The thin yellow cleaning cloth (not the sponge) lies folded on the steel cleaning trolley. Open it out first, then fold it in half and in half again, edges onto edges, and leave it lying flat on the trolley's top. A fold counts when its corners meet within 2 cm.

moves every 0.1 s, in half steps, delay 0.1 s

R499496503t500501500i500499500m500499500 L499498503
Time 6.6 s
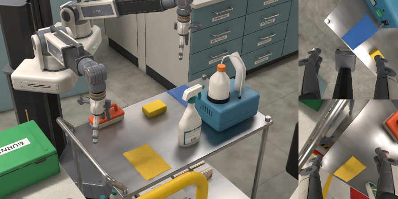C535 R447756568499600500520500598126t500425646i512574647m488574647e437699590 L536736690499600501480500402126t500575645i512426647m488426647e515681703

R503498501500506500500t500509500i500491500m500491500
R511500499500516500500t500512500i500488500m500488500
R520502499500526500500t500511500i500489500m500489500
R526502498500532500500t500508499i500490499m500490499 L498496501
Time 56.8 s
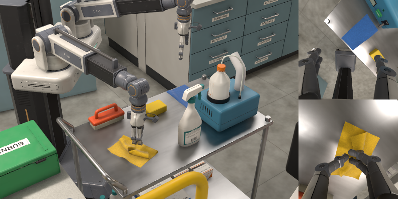C535 R484781578498600491481490402004t500489645i512510646m488510646e468720602 L536736690499600501480500402126t500575645i512426647m488426647e515681702

R504510504498474501500
R504524503500478500500m500501500
R501532502499486498500
R498532501
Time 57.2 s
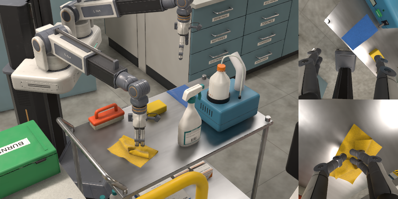C535 R485785578499599490500490401007t500488646i512511647m488511647e468724603 L536736690499600501480500402126t500575645i512426647m488426647e515681702

R498518501500500500500
hold
hold
Rt500498501
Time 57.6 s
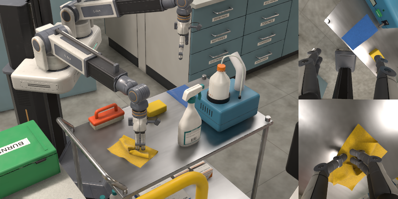C535 R485788578500599490500490401006t500489645i512511647m488511647e468726602 L536736690499600501480500402126t500575645i512426647m488426647e515681702

R498502501497500499500
R498500501493500499500t500497501
R498500501494502501500
R498500501
Rt500497502
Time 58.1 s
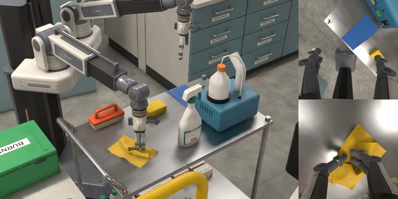C535 R485788578500599487500487401006t500488645i512511647m488511647e468726604 L536736690499600501480500402126t500575645i512426647m488426647e515681702

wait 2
R497500495t500496502
R497500490
R498500492
hold
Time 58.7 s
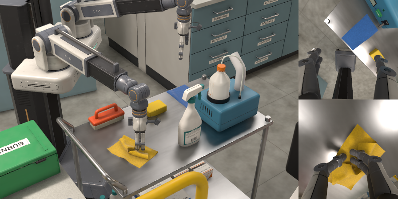C535 R485788577499599487500487401008t500487646i512511647m488511647e468726603 L536736690499600501480500402126t500575645i512426647m488426647e515681702

hold
Rt500498500
R499502498t500495500i500504500m500504500
R497502490504500500500t500485500i500512500m500512500
R497500481509500500500t500474499i500520500m500520500
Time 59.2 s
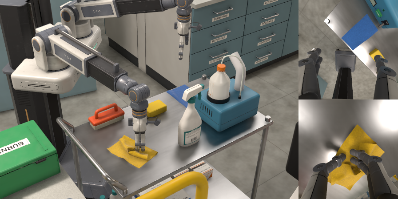C535 R485788575499599489500489401020t500481645i512517647m488517647e468726601 L536736690499600501480500402126t500575645i512426647m488426647e515681702

R497500477509500500500t500464497i500526500m500526500
R498502479506500499500t500457495i500528500m500528500
R499500480504500500500t500455492i500529500m500529500
R499498480t500460491i500528499m500528499
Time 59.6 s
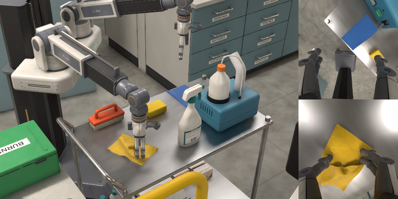C535 R485788571500600494500494400089t500439642i512545647m488545647e469726594 L536736690499600501480500402126t500575645i512426647m488426647e515681702

R498498479502500499500t500485499
R498498479t500504505i500511499m500511499
R499496480t500513508
R499496480500502500500t500512505
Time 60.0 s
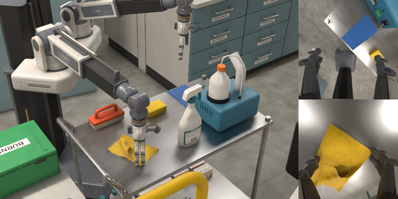C535 R485788566500600495500495400120t500427643i512564646m488564647e469726589 L536736690499600501480500402126t500575645i512426647m488426647e515681702

R499496485t500508503
R498498492500500500500t500506502
R500496496t500504502
R500492496500500500500t500504501
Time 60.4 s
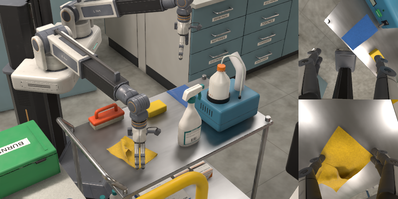C535 R485788564500600496500496400113t500434646i512564646m488564647e470725586 L536736690499600501480500402126t500575645i512426647m488426647e515681702

R498478496
R497466499t500501500
R498472501t500498499
hold
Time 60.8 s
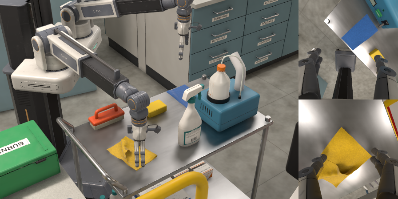C535 R485783563500600496500496400112t500436646i512564646m488564647e470722585 L536736690499600501480500402126t500575645i512426647m488426647e515681702

hold
Rt500499500
hold
hold
R499496503
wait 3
R499486503500508500500t500509500i500491500m500491500
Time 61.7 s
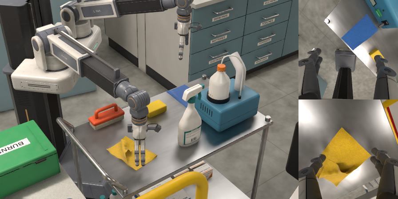C535 R485783563500600496500496400113t500434645i512564646m488564647e470721585 L536736690499600501480500402126t500575645i512426647m488426647e515681702

R497478504500516500500t500512500i500488500m500488500
R498482505498524501500t500511500i500488500m500488500
R498492505498530501500t500507500i500488500m500488500
R499496507498534501500t500505500i500488500m500488500
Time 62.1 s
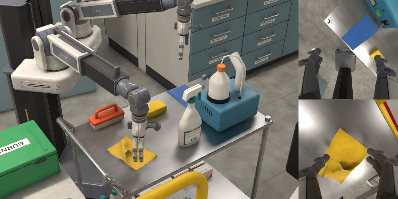C535 R485780564498600495483495402089t500446645i512552646m488552647e470719586 L536736690499600501480500402126t500575645i512426647m488426647e515681702

R499498507499536503500t500504500i500488500m500488500
R499498507499534503500t500506500i500488500m500488500
R498496505498534501500t500508500i500488500m500488500
R498496505498534501500t500509500i500488500m500488500
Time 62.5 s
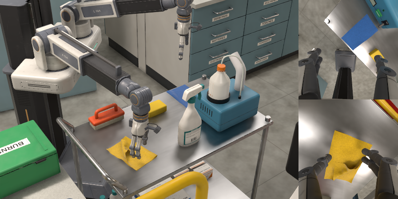C535 R485780565495600495455493411066t500453646i512536646m488536647e472719587 L536736690499600501480500402126t500575645i512426647m488426647e515681702

R499496507498534501500t500509500i500488500m500488500
R499498507498534501500t500509500i500488500m500488500
R496498506498534501500t500512500i500488500m500488500
R496496506499534503500t500512500i500488500m500488500
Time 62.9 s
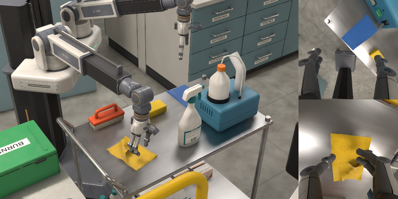C535 R485781566493600495436492424044t500463646i512524647m488524647e473719588 L536736690499600501480500402126t500575645i512426647m488426647e515681702

R498496505499534503500t500512500i500490500m500493500
R500496504498534501500t500512500i500495500m500495500
R499496507498534501500t500512500i500496500m500496500
R499496507498534501500t500504500i500499500m500499500
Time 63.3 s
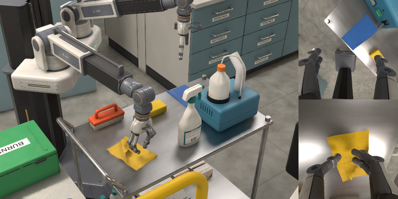C535 R485780567491599496418490443021t500478646i512515647m488516647e474719588 L536736690499600501480500402126t500575645i512426647m488426647e515681702

R499496507498534501500t500508497i500492497m500491497
R498498505500534500500t500504500i500499500m500499500
R498498505501534502500t500508497i500495498m500494498
R498498505499534503500t500517493i500488495m500488495
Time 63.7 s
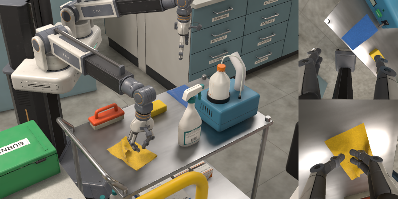C535 R485781568489599498406489466011t500484645i512512646m488512646e475720588 L536736690499600501480500402126t500575645i512426647m488426647e515681702

R499496507498534501500t500501500i500499500m500499500
R497496508498534501500t500507497i500495498m500495498
R496498506498534501500t500492505i500509504m500509504
R498508505498532501500
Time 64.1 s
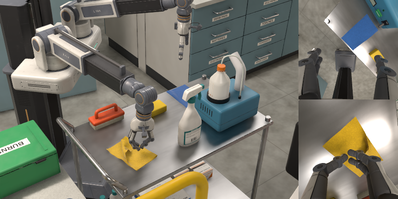C535 R485781569488599500401488495002t500490643i512509645m488509645e476720588 L536736690499600501480500402126t500575645i512426647m488426647e515681702

R500520504498526501500
R499530503500514500500
R496534502500504500500m500501500
R496522502t500499500
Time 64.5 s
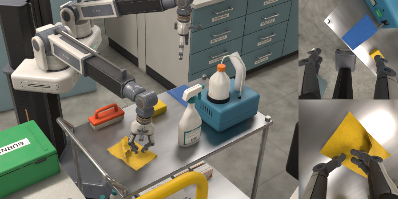C535 R485787569487599501401487504011t500486646i512513647m488514647e476725588 L536736690499600501480500402126t500575645i512426647m488426647e515681702

hold
hold
hold
R492500502t500498501
R487500502
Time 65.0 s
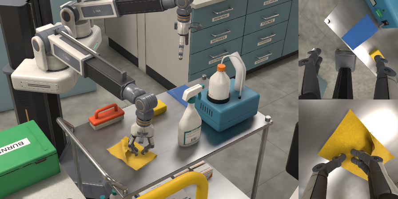C535 R484788569487599501401487504011t500486645i512514647m488514647e476726588 L536736690499600501480500402126t500575645i512426647m488426647e515681702

R489500501
Rt500498501
R496500502
Rt500497501
R496500502t500493501i500504500m500504500
R487500502500500496500t500483500i500513500m500512500
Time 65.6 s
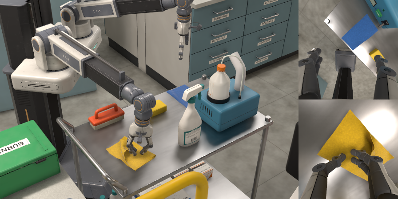C535 R483788569488599501401488504012t500485645i512514647m488514647e475726588 L536736690499600501480500402126t500575645i512426647m488426647e515681702

R479500504499500489500t500472500i500520500m500520500
R477500503500500491500t500462498i500526500m500526500
R477500503500500496500t500456495i500528500m500529500
R479500502501500497500t500455491i500529499m500529499
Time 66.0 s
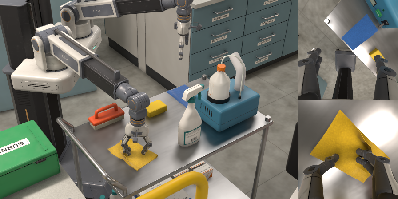C535 R480788570493600500400493505061t500456645i512535647m488535647e467726589 L536736690499600501480500402126t500575645i512426647m488426647e515681702

R476498501t500458488i500529499m500529499
R476496501499500498500t500478497i500525499m500524500
R477496503t500500506m500517500
R479496502t500512510m500508500
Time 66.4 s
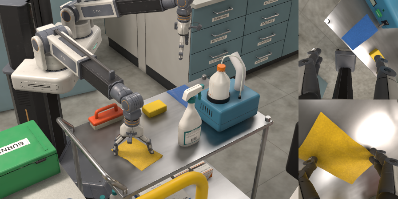C535 R475788570495600500400495505126t500412637i512568647m488568647e462726590 L536736690499600501480500402126t500575645i512426647m488426647e515681702

R479498502t500512507
R477498503499500498500t500507503i500501500
R477498503
R483498502t500503501
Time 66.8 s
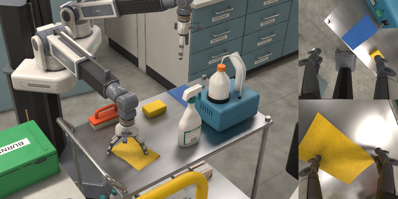C535 R470788570496600500400496505126t500424645i512573646m488573647e458725590 L536736690499600501480500402126t500575645i512426647m488426647e515681702

R490496503t500503501
R492496502
R494492501
R496478502t500502501
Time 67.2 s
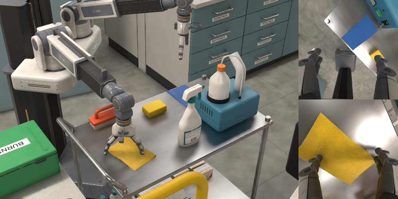C535 R468788570496600500400496505126t500427645i512573646m488573647e456725590 L536736690499600501480500402126t500575645i512426647m488426647e515681702

R496466502t500500501
R498472501t500499500
hold
hold
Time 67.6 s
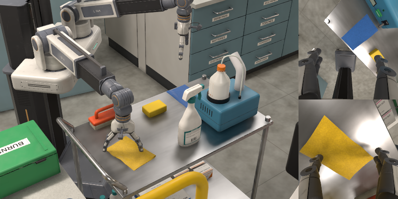C535 R468783570496600500400496505126t500427646i512573646m488573647e456721590 L536736690499600501480500402126t500575645i512426647m488426647e515681702

hold
R499494503502490499500t500508500i500491501m500492500
R503490501502480499500t500512500i500487501m500488500
R519488488499474498500i500488500
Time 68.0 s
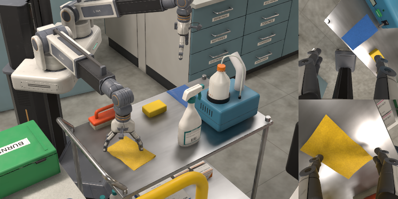C535 R469782570496600501400496495112t500435646i512564647m488564647e456721590 L536736690499600501480500402126t500575645i512426647m488426647e515681702

R538488477500470496500t500508499i500490499m500490499
R546488472500470496500t500506499i500490499m500490499
R545490473500466496500t500506500i500489500m500489500
R529492486500444496500t500506500i500488500m500488500
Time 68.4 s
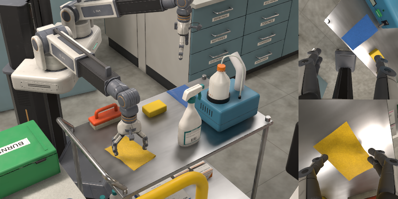C535 R477781564498600500404499474095t500442645i512553646m488554646e464719584 L536736690499600501480500402126t500575645i512426647m488426647e515681702

R509494496501422497500t500507500i500488500m500487500
R498496501499410498500t500508500i500488500m500488500
R496498502499408498500t500508500i500488500m500488500
R497498504500408500500t500508500i500488500m500488500
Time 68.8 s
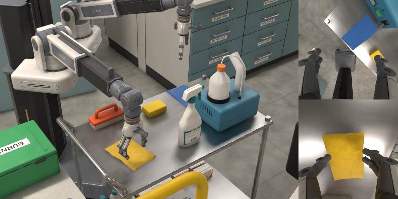C535 R479780563500600500438500421073t500450646i512540647m488540647e464719584 L536736690499600501480500402126t500575645i512426647m488426647e515681702

R499496503500408500500t500509500i500488500m500488500
R499496503500408500500t500509500i500488500m500488500
R498496501500408500500t500510500i500488500m500488500
R498498501500406500500t500512500i500488500m500488500
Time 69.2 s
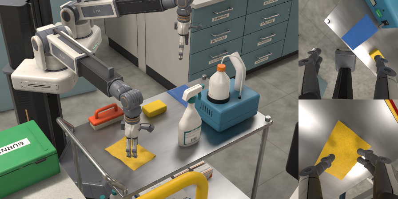C535 R479780563499600500503500400049t500461646i512526647m488526647e465719584 L536736690499600501480500402126t500575645i512426647m488426647e515681702

R500498500499412498500t500512500i500495500m500490500
R514500493499436498500t500512500i500495500m500495500
R531500482497462499500t500512500i500496500m500496500
R543502474497474499500t500507500i500499500m500499500
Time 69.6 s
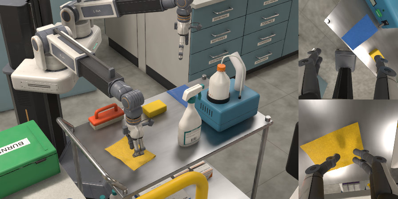C535 R482781561500600500550500413027t500475646i512519647m488518647e468720582 L536736690499600501480500402126t500575645i512426647m488426647e515681702

R543504474499476498500t500508498i500492498m500492498
R530506485499478498500t500503500i500498500m500499500
R513508494499482498500t500508497i500494498m500495498
R504508498500488500500t500517493i500488495m500489495
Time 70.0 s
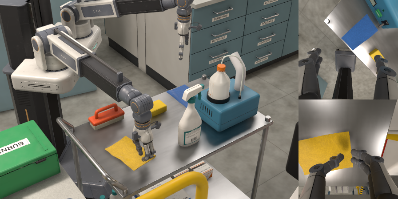C535 R489783557501600499563499423016t500482645i512514646m488514646e473721578 L536736690499600501480500402126t500575645i512426647m488426647e515681702

R500506500500490500500t500502500i500499500m500500499
R501504502498490501500t500497503i500505502m500505502
R499504503500492500500
hold
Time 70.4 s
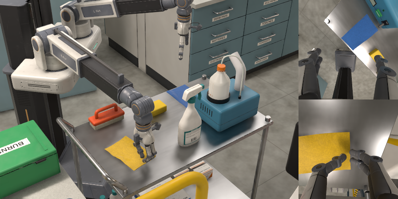C535 R490785557500600500569499428014t500484645i512515646m488515646e474723577 L536736690499600501480500402126t500575645i512426647m488426647e515681702

hold
Rt500499500
hold
R498498501
R495506503501500502500
R492512506504498503500
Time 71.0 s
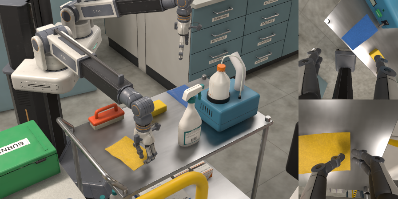C535 R489786557500600500569500428016t500483646i512516647m488516647e474724577 L536736690499600501480500402126t500575645i512426647m488426647e515681702

R494512505504498503500
R497510504
hold
hold
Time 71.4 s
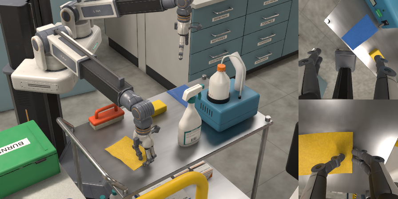C535 R488788558499600502570502428016t500483645i512516647m488516647e474726577 L536736690499600501480500402126t500575645i512426647m488426647e515681702

R498500501
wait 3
Rt500499500
hold
hold
Rt500504500i500495500m500495500
hold
Ri500495500
R499500503t500504500i500495500m500495500
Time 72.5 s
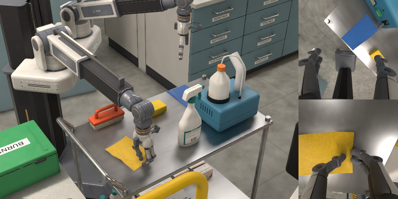C535 R488788558499600502570502428008t500487645i512512647m488512647e474726577 L536736690499600501480500402126t500575645i512426647m488426647e515681702

Rt500504501i500495500m500495500
Ri500495500m500495500
Rt500504500i500494500m500495500
R498502501t500506500i500494500m500494500
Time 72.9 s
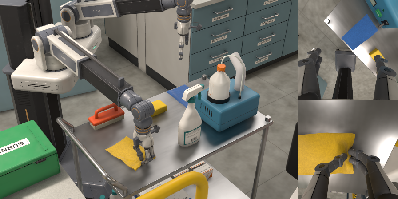C535 R488788558499600502570502428000t500490646i512507647m488507647e474726577 L536736690499600501480500402126t500575645i512426647m488426647e515681702

Ri500494500m500494500
Rt500501499i500494499m500494499
Rt500505498i500494498m500495498
Rt500507497i500493497m500494497
hold
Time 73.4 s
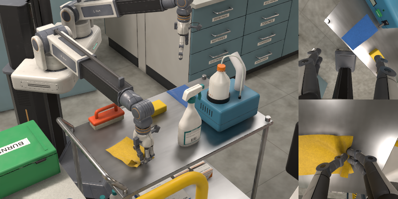C535 R488788558499600502570502428000t500491646i512504648m488504647e474726577 L536736690499600501480500402126t500575645i512426647m488426647e515681702

hold
R496488504496500497500
R493472508493500495500
R491464509493500495500
R493466508495500494500
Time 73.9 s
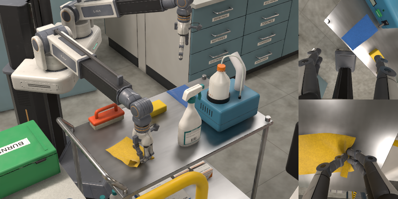C535 R488785559501600499570498428000t500491646i512504648m488504647e471722580 L536736690499600501480501402126t500575645i512426647m488426647e515681702

R496480504
R496490502
hold
hold
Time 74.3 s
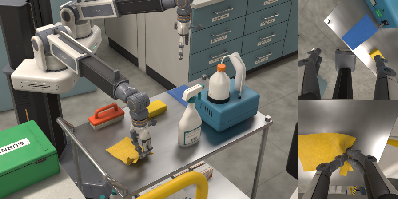C535 R487782559503600497570496428000t500491646i512504648m488504647e470720581 L536736690499600501480500402126t500575645i512426647m488426647e515681702

hold
R484478517496500497500
R468460534492502493500
R456458547492502493500
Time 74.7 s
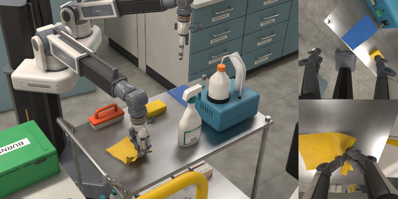C535 R484778562506600494569492428000t500491646i512504648m488504647e465717586 L536736689499600501480501402126t500575645i512426647m488426647e515681702

R451468554492500493500
R446484556492500493500
R444502557495500494500
R448522553495500494500
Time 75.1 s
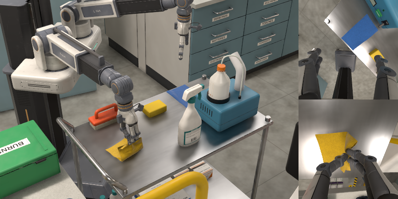C535 R473775574511599489568484429000t500491646i512504648m488504647e452715601 L536736690499600501480500402126t500575645i512426647m488426647e515681702

R455538545492500493500
R470546533492500493500
R481548521495500494500
R491530509
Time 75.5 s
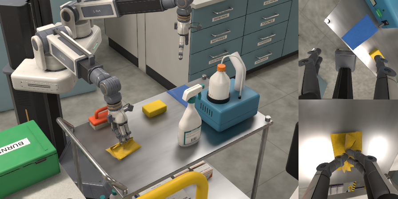C535 R466785581516597483567477430000t500491646i512504648m488504647e442724612 L536736690499600501480500402126t500575645i512426647m488426647e515681702

hold
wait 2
Rt500506498i500495498m500496499
Rt500502498i500500498m500501499
Rt500498499i500505499m500505499
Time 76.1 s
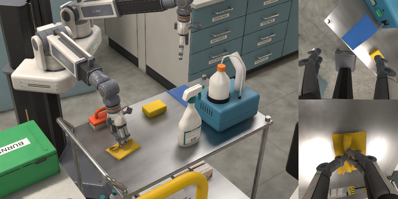C535 R466786581516597483567477430000t500491646i512505648m488504647e441725612 L536736690499600501480500402126t500575645i512426647m488426647e515681702

Rt500496499i500506499m500507499
Ri500506500m500507500
Ri500504500m500504500
hold
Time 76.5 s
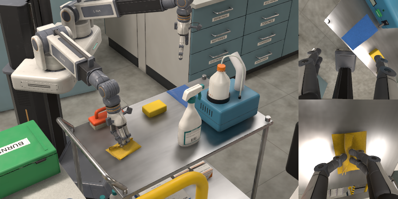C535 R466786581516597483567477430007t500488645i512511647m488511647e441725612 L536736690499600501480500402126t500575645i512426647m488426647e515681702

hold
R498490501502500504500
R500476500509500509500
R506470495517500516500
R517474485521502521500
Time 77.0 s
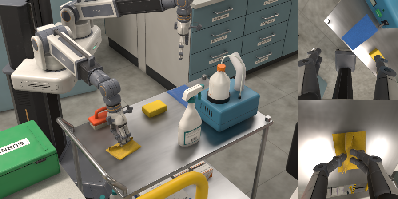C535 R466783581512599488568483429007t500488645i512511647m488511646e446721607 L536736690499600501480500402126t500575645i512426647m488426647e515681702

R523490479522504522500i500499500
R525510478521504521500
R519526484515502512500
R508534494507500505500
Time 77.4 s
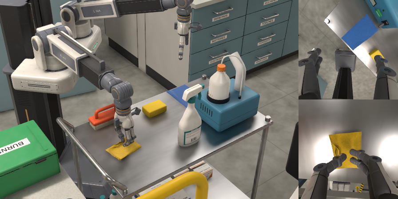C535 R471784577496600505567506426007t500488645i512511647m488511646e459722594 L536736690499600501480500402126t500575645i512426647m488426647e515681702

R500528500
hold
R498500501
Ri500501500
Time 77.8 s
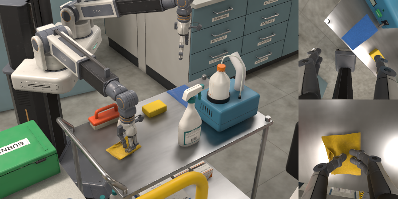C535 R471788576495600506568508427006t500488645i512510647m488511646e459725593 L536736690499600501480500402126t500575645i512426647m488426647e515681702

hold
Rt500480500
R499498503t500474502
Rt500469503
Rt500476501
